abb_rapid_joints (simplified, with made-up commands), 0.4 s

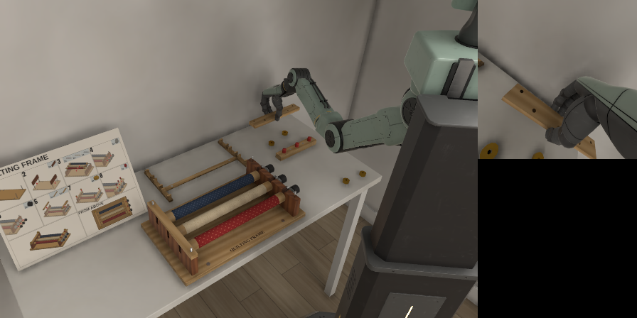R joints -23 41 61 8 -64 -20, 760 336 905, 7 -5 -100, 76 65 2, 35, tips 19 23 149, 31 77 150, 8 78 150, -13 51 67. Torso joints 668. Base. Camera -752 396 1871, 77 4 -63, 8 -100 4
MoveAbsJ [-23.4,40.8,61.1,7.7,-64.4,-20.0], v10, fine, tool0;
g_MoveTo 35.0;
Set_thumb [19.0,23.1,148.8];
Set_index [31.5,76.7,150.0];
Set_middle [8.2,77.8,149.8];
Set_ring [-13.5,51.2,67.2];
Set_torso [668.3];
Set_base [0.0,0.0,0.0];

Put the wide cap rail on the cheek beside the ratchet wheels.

MoveAbsJ [-23.4,40.8,60.4,7.7,-63.7,-20.1], v150, fine, tool0;
g_MoveTo 20.4;
Set_thumb [21.3,51.5,141.9];
Set_index [29.2,61.9,145.3];
Set_middle [7.4,64.8,144.8];
Set_ring [-13.4,51.2,67.1];
Set_torso [710.5];
Set_base [0.1,0.0,0.0];
